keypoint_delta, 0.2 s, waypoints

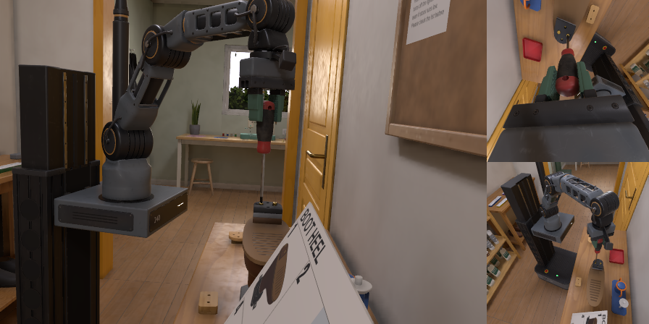R 43 16 767, 1 100 0, -89 1 -45, 31. Base. Camera 390, 1 14 99, 100 -5 0

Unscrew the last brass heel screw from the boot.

R500502499479501508520500488 B500500500
